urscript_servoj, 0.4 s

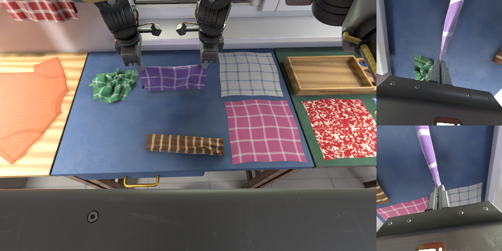R joints 99 4 -110 72 -69 7 67, 620 -58 927, 14 4 -99, 99 4 14, 2. L joints 103 18 -118 86 -63 7 72, 609 170 926, 14 -3 -99, -99 -5 -14, 2. Torso joints 731. Base. Head 0 62. Camera 115 0 1408, 47 0 -88, 0 -100 0
servoj([1.7217, 0.0709, -1.9230, 1.2632, -1.1994, 0.1274, 1.1726]) # right
rq_move(250) # right
servoj([1.8035, 0.3187, -2.0551, 1.5075, -1.0941, 0.1252, 1.2481]) # left
rq_move(250) # left
set_torso([0.731])
set_base([0.000, 0.000, 0.0000])
set_head([-0.0014, 1.0811])

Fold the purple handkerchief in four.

servoj([1.7215, 0.0715, -1.9230, 1.2642, -1.1994, 0.1269, 1.1729]) # right
rq_move(246) # right
rq_move(246) # left
set_head([-0.0042, 1.0815])
